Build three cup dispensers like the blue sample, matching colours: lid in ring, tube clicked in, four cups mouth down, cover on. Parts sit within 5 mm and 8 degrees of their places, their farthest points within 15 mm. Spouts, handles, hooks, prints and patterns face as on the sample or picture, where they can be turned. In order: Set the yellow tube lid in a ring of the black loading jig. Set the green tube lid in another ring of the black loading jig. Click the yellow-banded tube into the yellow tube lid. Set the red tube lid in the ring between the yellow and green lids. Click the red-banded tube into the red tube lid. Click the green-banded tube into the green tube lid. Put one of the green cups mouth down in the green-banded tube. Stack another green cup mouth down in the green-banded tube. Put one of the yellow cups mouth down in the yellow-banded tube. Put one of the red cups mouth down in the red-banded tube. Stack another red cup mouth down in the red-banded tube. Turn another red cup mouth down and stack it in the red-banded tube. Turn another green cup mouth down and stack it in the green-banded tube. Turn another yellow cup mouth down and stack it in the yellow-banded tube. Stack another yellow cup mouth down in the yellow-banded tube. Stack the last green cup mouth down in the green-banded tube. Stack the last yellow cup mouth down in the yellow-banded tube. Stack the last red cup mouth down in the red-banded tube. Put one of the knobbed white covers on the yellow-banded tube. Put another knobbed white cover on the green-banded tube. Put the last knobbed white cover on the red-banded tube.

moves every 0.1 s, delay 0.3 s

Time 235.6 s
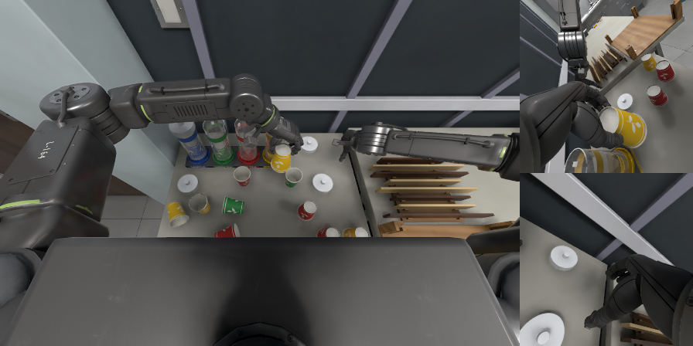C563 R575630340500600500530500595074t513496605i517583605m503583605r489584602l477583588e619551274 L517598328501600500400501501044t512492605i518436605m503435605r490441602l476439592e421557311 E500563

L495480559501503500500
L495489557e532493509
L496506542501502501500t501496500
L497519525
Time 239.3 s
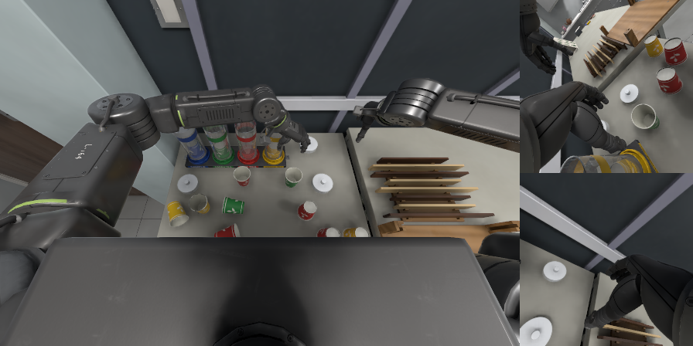C563 R575597340500600500530500595074t513496605i517583605m503583605r489584602l477583588e623542266 L529622326499600504400499505064t512499605i518423605m503423606r490422602l477424591e434567312 E500563

L526530447
L525532448
L524533450499499500500
R499499499 L519532459
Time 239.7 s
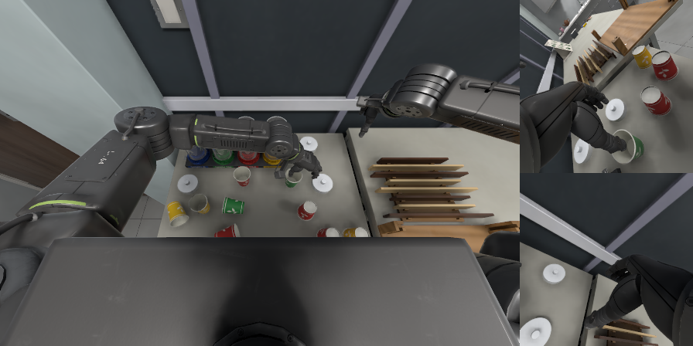C563 R575595340500600500530500595074t513496605i517583605m503583605r489584602l477583588e623541266 L538633307500600502400499505064t512499605i518423605m503423606r490422602l477421590e441575310 E500563

L513528471498499499500
L506519484
L502509492
hold
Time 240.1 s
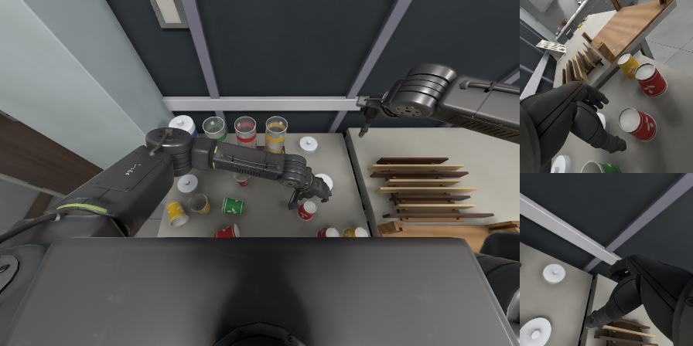C563 R575595340500600500530500595074t513496605i517583605m503583605r489584602l477583588e623541266 L544643295499600501400499504064t512499605i518423605m503423606r490422602l477421590e448585305 E500563

hold
hold
L499509500
L499518500
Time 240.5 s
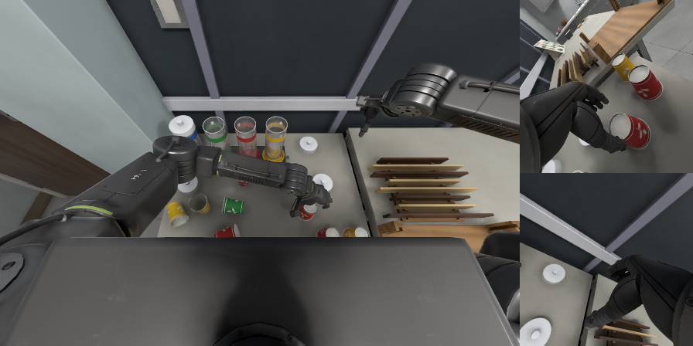C563 R575595340500600500530500595074t513496605i517583605m503583605r489584602l477583588e623541266 L545645293500600500400500504064t512499605i518423605m503423606r490422602l477421590e449587304 E500563

L498525500
L498525499t500499500i500503500m500503500r500502500l500502501
L498518499t500497500i500505500m500505500r500504500l500504501
L499509499l500505501
Lt500497500i500505500m500505500r500504500l500504501
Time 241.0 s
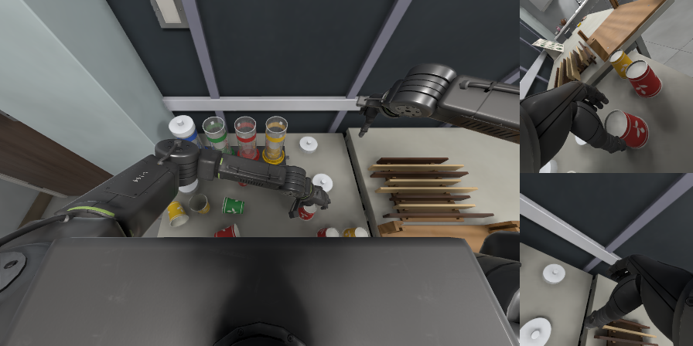C563 R575595340500600500530500595074t513496605i517583605m503583605r489584602l477583588e623541266 L545651293500600500400500504063t512499605i518423605m503423606r490422602l477421590e450591302 E500563

Lt500497500i500505500m500505500r500504500l500506500
L499500499t500497500i500505500m500505500r500504500l500506500
Lt500497500i500505500m500505500r500505500
Lt500497500i500505500m500505500r500505500l500505500
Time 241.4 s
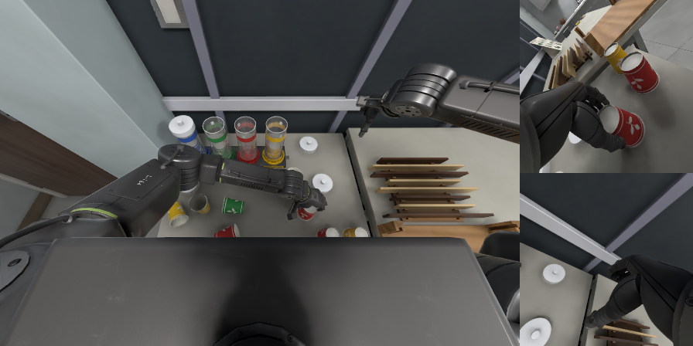C563 R575595340500600500530500595074t513496605i517583605m503583605r489584602l477583588e623541266 L545655293500600500400500504053t513495605i518430605m503430606r490428602l477428592e450592301 E500563

Lt500497500i500505500m500506500r500505500l500505500
Lt500501500i500505500m500503500r500505500l500505500
Lt500498500i500501500m500501500r500507500l500504500
Lt500495500m500500499
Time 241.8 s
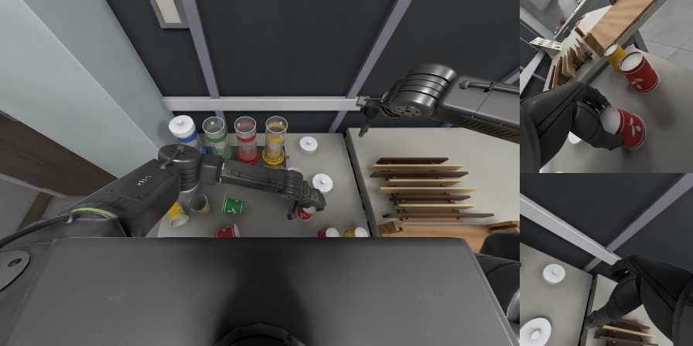C563 R575595340500600500530500595074t513496605i517583605m503583605r489584602l477583588e623541266 L545655293500600500400500504046t513493605i518435605m503434606r490433602l477434592e450592301 E500563

Ll500502500
Li499501500m500501500r500502500
L499497499i499503500m500502500
L498485499m500503500l500501500
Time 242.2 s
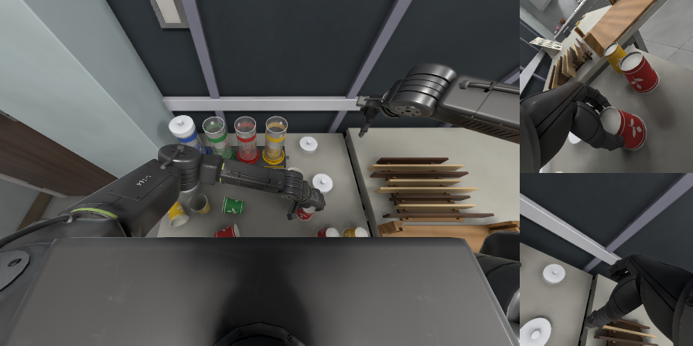C563 R575595340500600500530500595074t513496605i517583605m503583605r489584602l477583588e623541266 L545655293500600500400500504045t513493605i518435605m503435605r490440602l477439592e450592301 E500563

L496471500r500501500e495485511
L488457503500499500500
L479450505500498500500
L470447509
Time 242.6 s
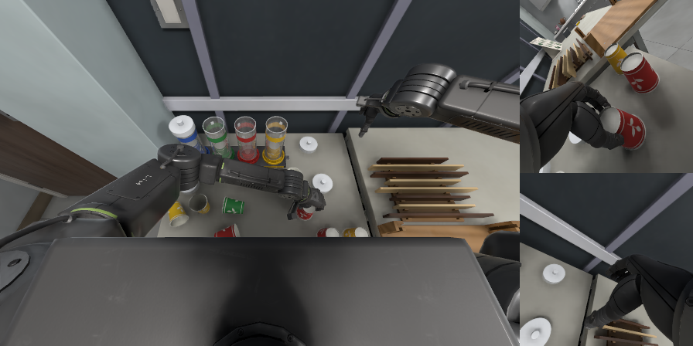C563 R575595340500600500530500595074t513496605i517583605m503583605r489584602l477583588e623541266 L545651293500600500400500504044t513493605i517436606m503436606r490441602l477440592e449590303 E500563

L465449512500498500500
L462451516
L461452519500498501500
L462453523500498501500
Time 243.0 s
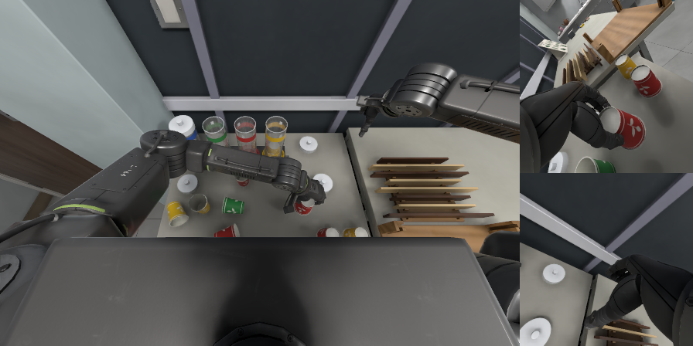C563 R575595340500600500530500595074t513496605i517583605m503583605r489584602l477583588e623541266 L538635296500600500400500502044t513493605i517436606m503436606r490442602l477440592e439581308 E500563

L462455526e462462503
L462457530500498500500
L463459533500498500500
L464462538499498500500
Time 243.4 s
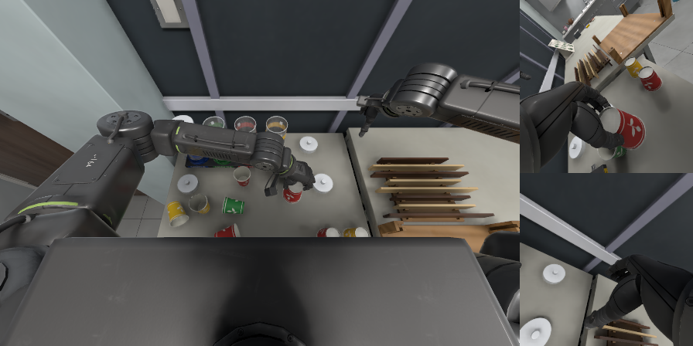C563 R575595340500600500530500595074t513496605i517583605m503583605r489584602l477583588e623541266 L523617304500600501400500499044t513492605i517436606m503436606r490442602l477440592e426569310 E500563

L465466541499498500500t499495499i501502499r500501500l500501500
L466469545500498500500
L467472547500498500500
L468474548500498500500
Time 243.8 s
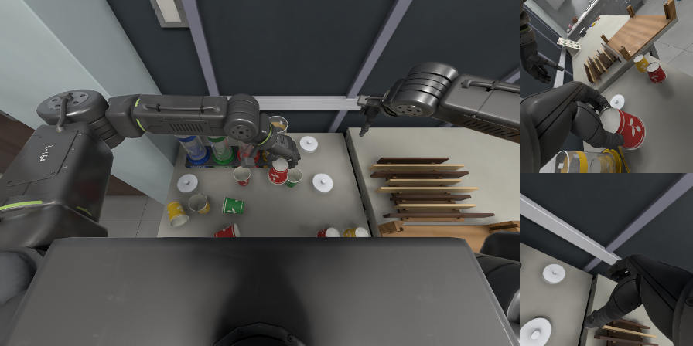C563 R575595340500600500530500595074t513496605i517583605m503583605r489584602l477583588e623541266 L511603317500600500400500497043t513492605i517437606m503436606r490442602l477440592e414558308 E500563

L468476549500498500500
L469478550501498501500
L469480552501498501500e502491502
L471485552500497500500e506493504
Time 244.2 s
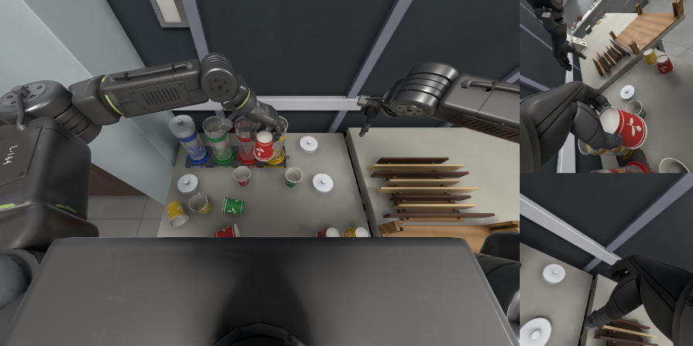C563 R575595340500600500530500595074t513496605i517583605m503583605r489584602l477583588e623541266 L501595332501600500400501495043t512492604i518437605m503436606r490442602l477441592e409554306 E500563

L473493549500497500500e509497505
L480508536t501496500m500503499e508503504
L488520520501498501500
L494520507
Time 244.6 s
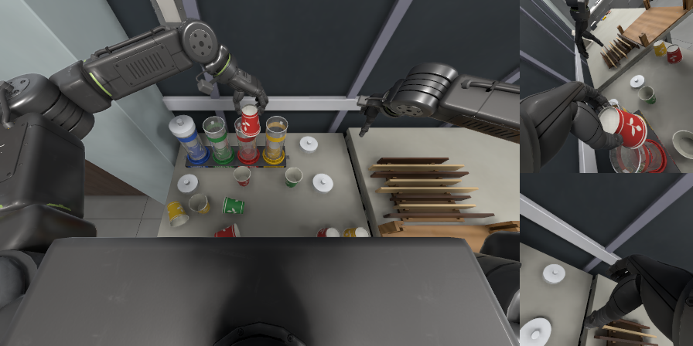C563 R575595340500600500530500595074t513496605i517583605m503583605r489584602l477583588e623541266 L490589353501600499400500492043t512492604i518437605m503436606r490442602l477441592e410553306 E500563

L498511501
hold
hold
hold
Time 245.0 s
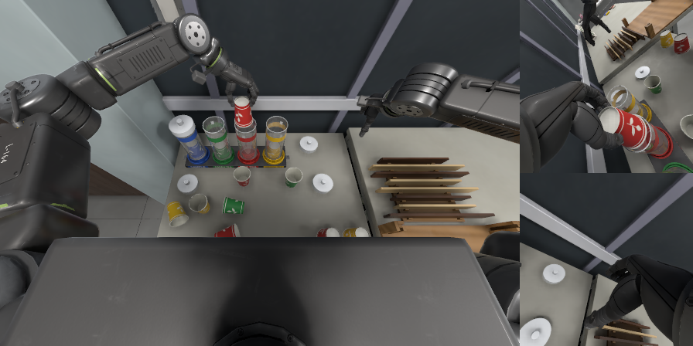C563 R575595340500600500530500595074t513496605i517583605m503583605r489584602l477583588e623541265 L487594358500600500400500490042t513492604i518437605m503437605r490443602l477441592e411554306 E500563

L501503499501500499500
L502507499502500498500
L502515499
L501523499
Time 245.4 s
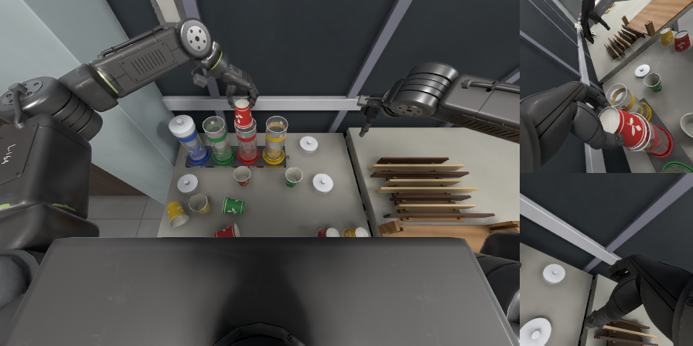C563 R575595340500600500530500595074t513496605i517583605m503583605r489584602l477583588e623541266 L487595358500600501400500490042t513492604i518437605m503437605r490443602l477441592e411555307 E500563

L500531499
L500534499t500497500m500501500
L499533499t500499500i500501500
L499528499t500501500i500499500m500499500r500499500l500499500
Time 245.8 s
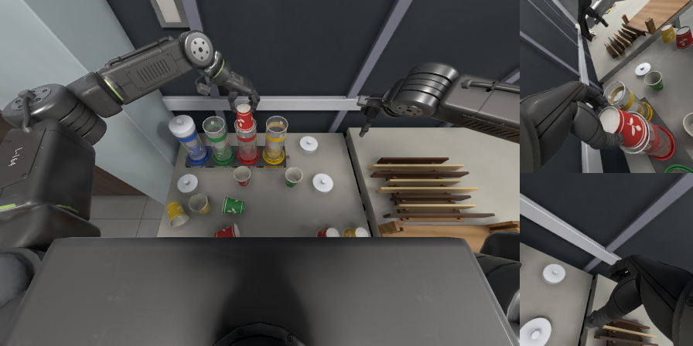C563 R575595340500600500530500595074t513496605i517583605m503583605r489584602l477583588e623541266 L488604359501600502400501490042t513492604i518437605m503437605r490443602l477441592e411559306 E500563

L499518498t500501500i500498500m500499500r500498500l500498500
Lt500502500i500497500m500498500r500497500l500497500
Lt500503500i500497500m500497500r500497500l500497500
Lt500505500i500493500m500493500r500493500l500493500
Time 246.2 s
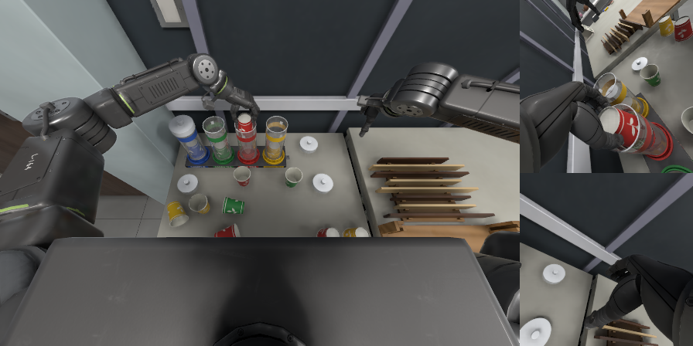C563 R575595340500600500530500595074t513496605i517583605m503583605r489584602l477583588e623541266 L488612359501600502400501490044t513493604i518436605m503436605r490442602l477440592e412564305 E500563

Lt500509500i500488500m500487500r500483500l500484499
Lt500505500r500483500l500484498
hold
Li499498500
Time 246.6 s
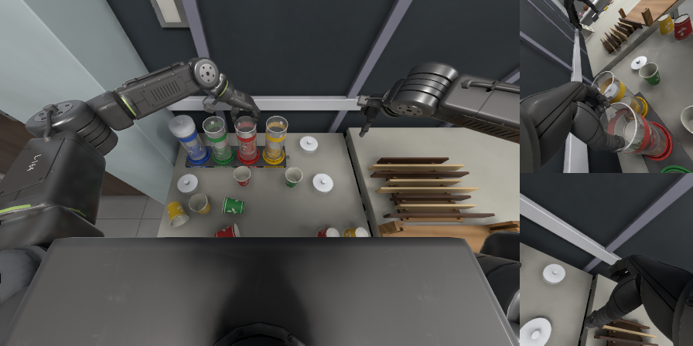C563 R575595340500600500530500595074t513496605i517583605m503583605r489584602l477583588e623541266 L488613359501600502400501490057t513498604i518429605m503428606r490434603l477431592e412564305 E500563

L500497499t500499500
L503486496
L508476490t500498500i500501500m500501500r500501500l500501501e499486503
L519477476
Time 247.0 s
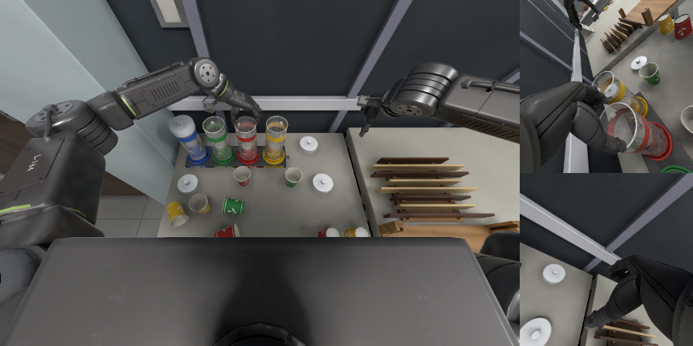C563 R575595340500600500530500595074t513496605i517583605m503583605r489584602l477583588e623541266 L488613359501600502400501490066t513500604i518422605m503422605r490422603l477421590e412564305 E500563

L530486462
L538497452
L542502449
L542507449499500500500
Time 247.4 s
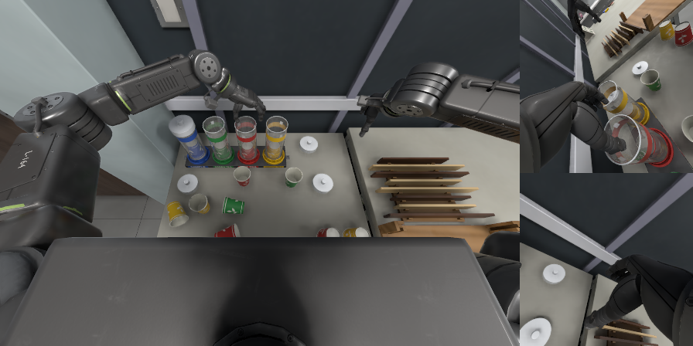C563 R575595340500600500530500595074t513496605i517583605m503583605r489584602l477583588e623541266 L494606352501600502400501490063t513499604i518423605m503422605r490422603l477421590e411560306 E500563

L542509449e518502508
L542512450
L541514450
L541517451
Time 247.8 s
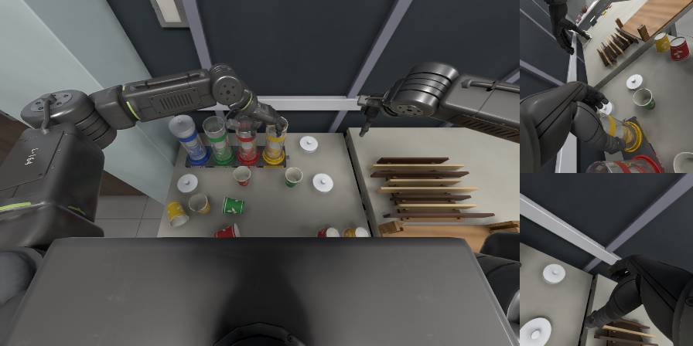C563 R575595340500600500530500595074t513496605i517583605m503583605r489584602l477583588e623541266 L508608335501600502401501490063t513498604i518423605m503422605r490422603l477422591e415561308 E500563

L540521451
L539524453
L538527454
L538529454
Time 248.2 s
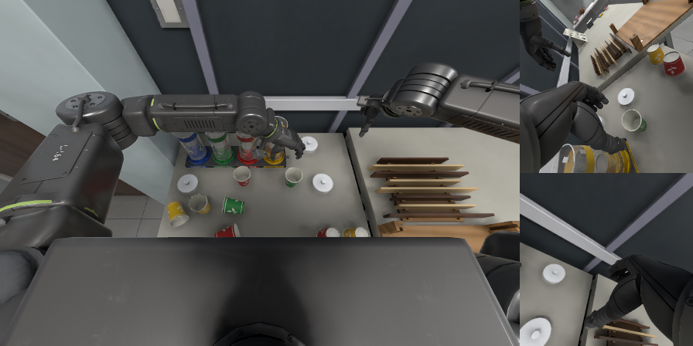C563 R575595340500600500530500595074t513496605i517583605m503583605r489584602l477583588e623541266 L525615315500600502401500490063t513498604i518423605m503422605r490422603l477422591e425565311 E500563

L537529454
L537528453
L536527453
L536526451e543527485
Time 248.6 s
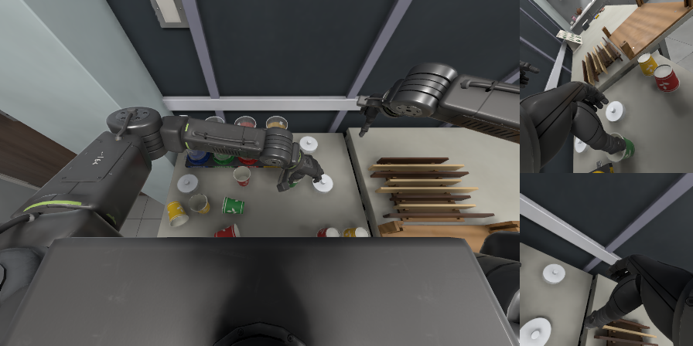C563 R575595340500600500530500595074t513496605i517583605m503583605r489584602l477583588e623541266 L537624302500600501400501490063t513498604i518423605m503422605r490422603l477422591e439575310 E500563

L535525451e542533478
L535524450e539543466
L533524452499500500500e534551454
L527523460e526548451
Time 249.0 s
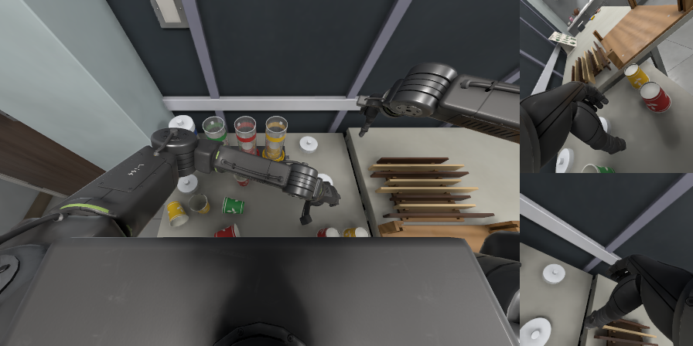C563 R575595340500600500530500595074t513496605i517583605m503583605r489584602l477583588e623541266 L551635283500600501400500490063t513498604i518423605m503422605r490423603l477422591e454586305 E500563

L520522470e517539455
L510516483e509525470
L504508492
hold
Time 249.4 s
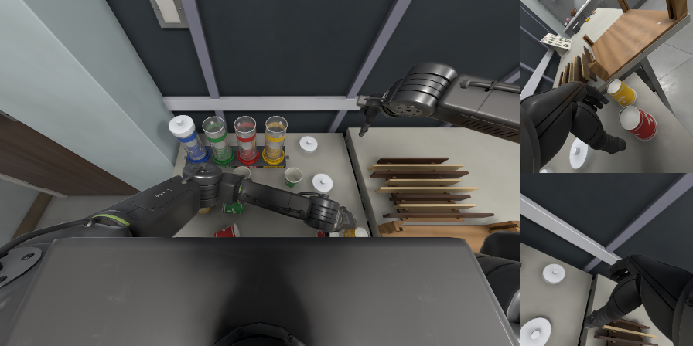C563 R575595340500600500530500595074t513496605i517583605m503583605r489584602l477583588e623541266 L560643271500600500400500490063t513498604i518423605m503422605r490423603l477422591e464602289 E500563

hold
hold
L499509499e498506492
L498519499e496513483
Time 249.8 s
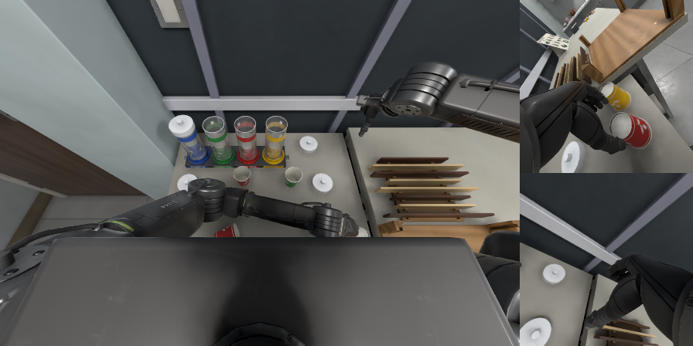C563 R575595340500600500530500595074t513496605i517583605m503583605r489584602l477583588e623541266 L561645269500600500400500490063t513498604i518423605m503422605r490423603l477422591e465605285 E500563

L498526499500501500500e495517477
L498525499t500496500i500504500m500503500r500502500l500502501e496517476
L498518499t500494500i500506500m500505500r500504500l500505501e498513480
L499510499t500494500i500506500e499509486
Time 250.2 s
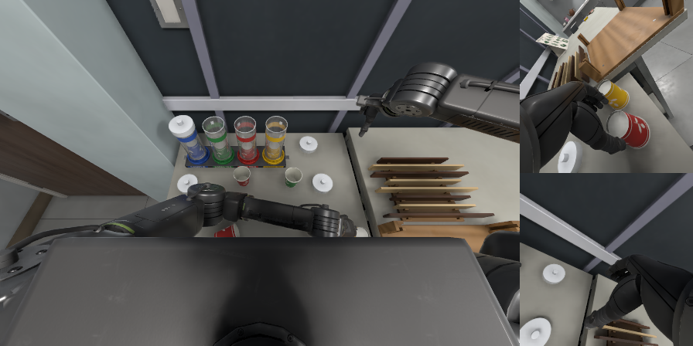C563 R575595340500600500530500595074t513496605i517583605m503583605r489584602l477583588e623541266 L561650269500600500400500490063t513498604i518423605m503422605r490423603l477422591e464609281 E500563

Lt500494500i500506500m500505500r500504500l500505500e500504492
Lt500494500i500506500m500505500r500504500l500505500
Lt500495500i500506500m500505500r500504500l500505500
Lt500495500i500505500m500505500r500504500l500506500
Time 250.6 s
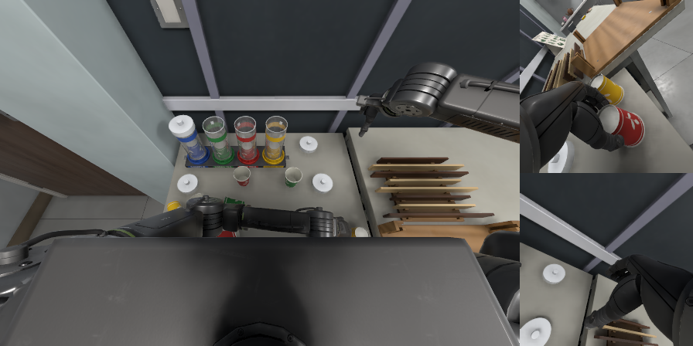C563 R575595340500600500530500595074t513496605i517583605m503583605r489584602l477583588e623541266 L561655269500600500400500491051t513492604i518430605m503427605r490426603l477427592e463612275 E500563

Lt500501500i500499500m500505500r500505500l500505500
Lt500499500i500500501m500501500r500506500
Lt500496500i500502500r500506500
Lt500494500
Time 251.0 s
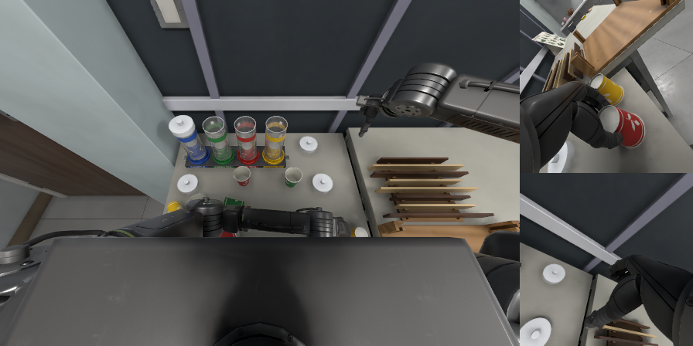C563 R575595340500600500530500595074t513496605i517583605m503583605r489584602l477583588e623541266 L561655269500600500400500491046t513491604i518433605m503433606r490433603l477435592e463613275 E500563

Lr500503500l500501500
Lm500502500
Li500503500m500502499
L499497500
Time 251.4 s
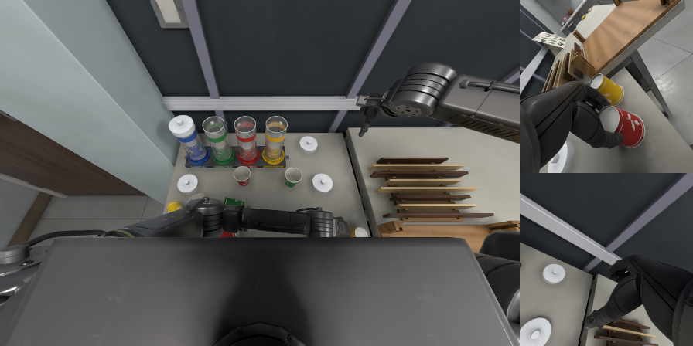C563 R575595340500600500530500595074t513496605i517583605m503583605r489584602l477583588e623541266 L561655269500600500400500491044t513489604i518433605m503432606r490438603l477436592e463613275 E500563

L496486503
L491473508
L482463518
L473460528500501500500e478483533
L467459535500502500500e472475542
